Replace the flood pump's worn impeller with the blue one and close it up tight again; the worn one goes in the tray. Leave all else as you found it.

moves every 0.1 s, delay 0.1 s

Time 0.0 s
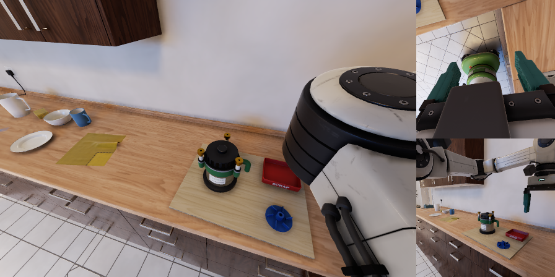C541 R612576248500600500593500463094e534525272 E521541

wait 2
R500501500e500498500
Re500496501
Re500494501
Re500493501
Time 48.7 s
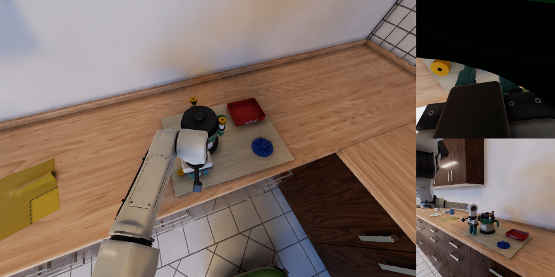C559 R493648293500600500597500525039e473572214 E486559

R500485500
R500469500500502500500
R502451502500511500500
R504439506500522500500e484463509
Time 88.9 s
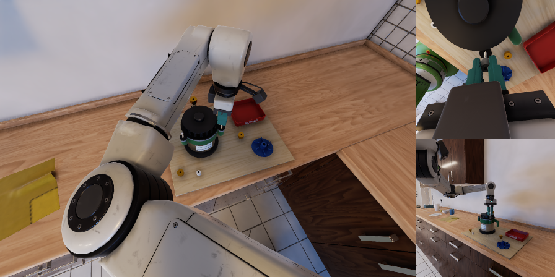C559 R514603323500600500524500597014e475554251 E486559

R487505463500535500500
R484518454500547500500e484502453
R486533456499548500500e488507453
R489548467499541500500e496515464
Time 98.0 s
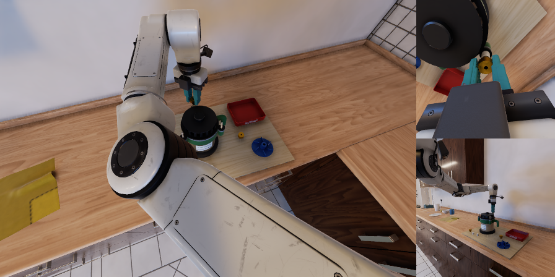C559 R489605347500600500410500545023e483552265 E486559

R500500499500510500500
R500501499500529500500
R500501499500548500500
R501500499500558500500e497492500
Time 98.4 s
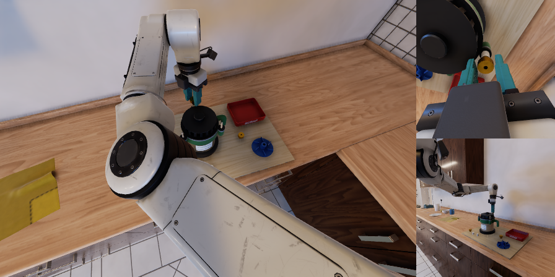C559 R489605347500600500428500570032e483552265 E486559

R501500500500560500500
R500499500500561500500
R500500500500561500500e499494501
R500500500500560501500
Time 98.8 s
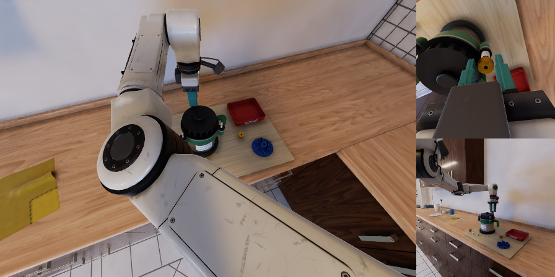C559 R489605347500600500508500600032e482549265 E486559

R500499499500560500500
R501500499500561500500e498495500
R500500500500561500500
R500499500500560500500
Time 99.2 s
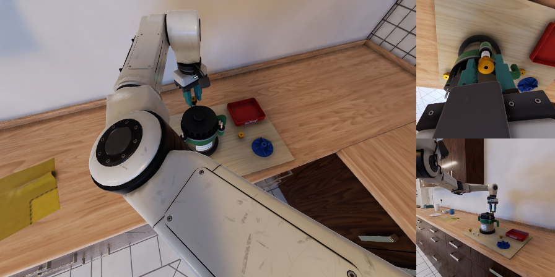C559 R489605347500600500576500565032e482547265 E486559

R500499500500560500500e499494501
R500499500500561500500
R500500499500561500500
R501500500500560500500e499495499
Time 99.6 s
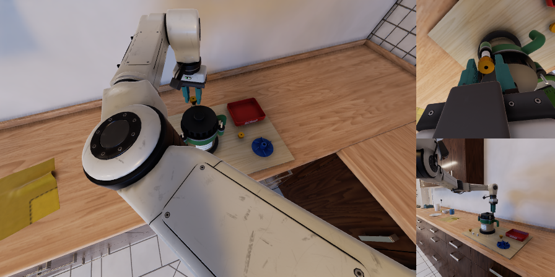C559 R489605347500600500596500472032e481545265 E486559

R500500500500560500500
R500499500500560500500
R500500499500561500500
R500499500500561500500e499494499
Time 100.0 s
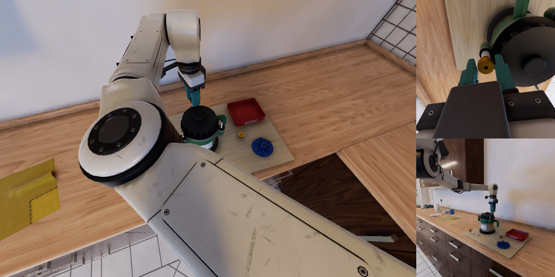C559 R489605347500600500539500408032e481544265 E486559

R500499500500560500500
R500499500500560500500
R500500500501561500500e498497498
R500500500501561500500
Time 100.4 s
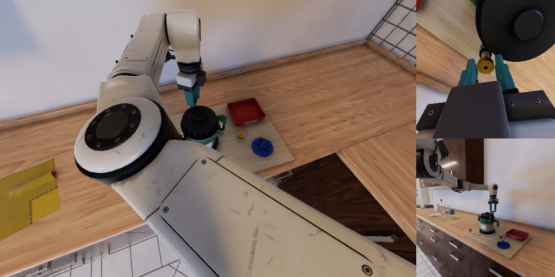C559 R489605347500600500453500412032e481542265 E486559

R500499499500556500500
R501499500500536500500
R500500500
R500500500500502500500
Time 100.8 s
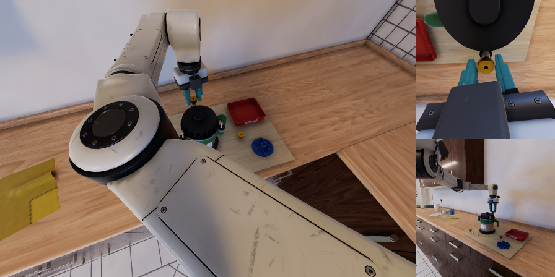C559 R489605347500600500409500458032e481541265 E486559

hold
hold
R500499499500500500468
hold
R500500500
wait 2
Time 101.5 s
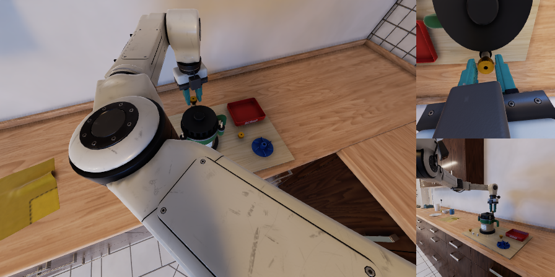C559 R489605347500600500409500458030e481541265 E486559

hold
R500499500500486500500
R500499500500463500500e500498500
R500499500500446500500
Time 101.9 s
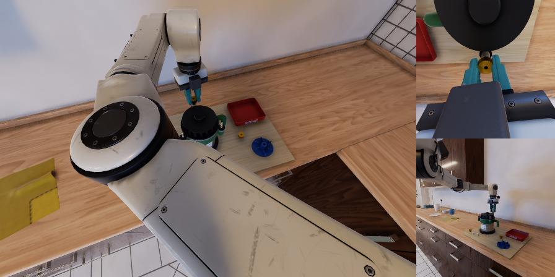C559 R489605347500600500412500452023e481542265 E486559

R500499500500439500500
R500499500500438500500e500501500
R500499500500439500500
R500499500500439500500
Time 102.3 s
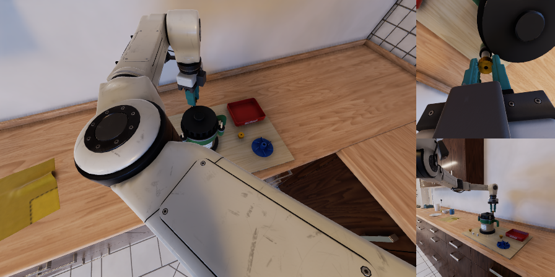C559 R489605347500600500477500403023e481542265 E486559

R500499500500439500500
R500499500500438500500e500501499
R500499500500438500500
R500499500500439500500
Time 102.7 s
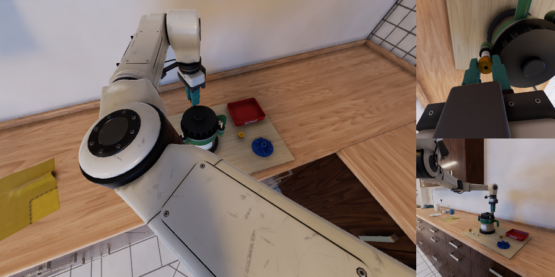C559 R489605347500600500553500415023e481544265 E486559

R500499500500439500500e501503500
R500499500500439500500
R500499500500438500500
R500499500500438500500e500502499
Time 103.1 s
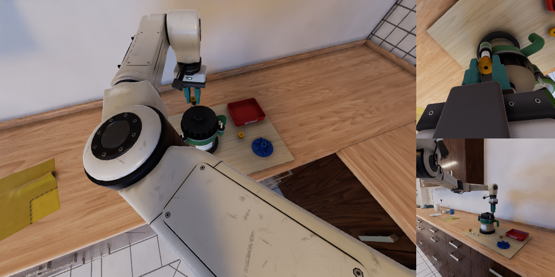C559 R489605347500600500599500488023e481545265 E486559

R500499500500439500500
R500499500500439500500
R500499500500439500500
R500498500500439500500e501504499
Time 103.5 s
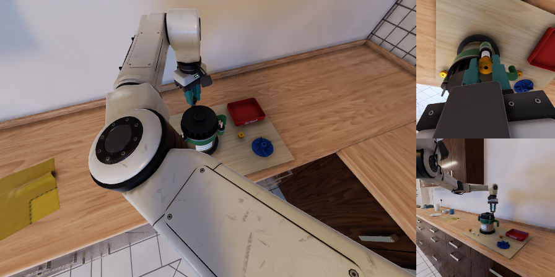C559 R489605347500600500563500578023e482547265 E486559

R500497500500438500500
R500496500500438500500e501502500
R500496500500439500500e501502500
R500496500500439500500e501503500
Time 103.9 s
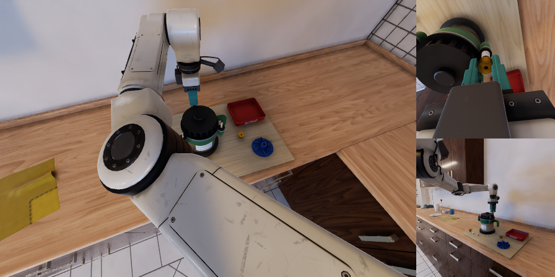C559 R489605347500600500478500597023e482549265 E486559

R500496500500438500500e501504500
R500496500500452500500
R500496500500476500500
hold
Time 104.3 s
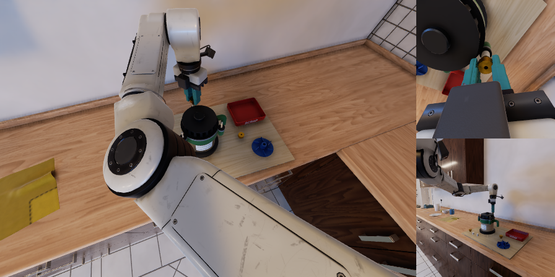C559 R489604347500600500413500550023e483551265 E486559

hold
hold
R500498500500502500510
R500499500500503500509
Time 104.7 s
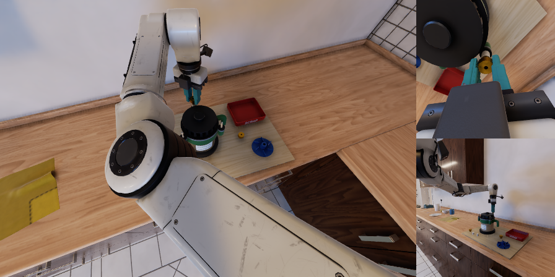C559 R489605347500600500410500544023e483551265 E486559

R500499500500505500500
R500499500500510500500
R500500499500529500500
R501501499500548500500e498495499
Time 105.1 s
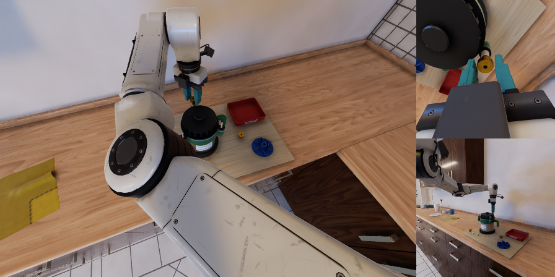C559 R489604348500600500417500556032e483551265 E486559

R501501499500558500500
R500500500500560500500
R500500500500561500500e498493500
R500499500500561500500
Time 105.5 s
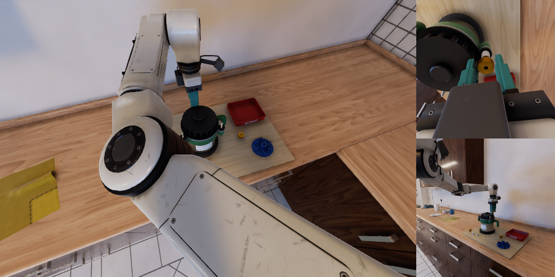C559 R489605347500600500486500599032e482550265 E486559

R500499499500560500500
R500500499500560500500e499496501
R500500500500561500500
R500499500500561500500e499494501
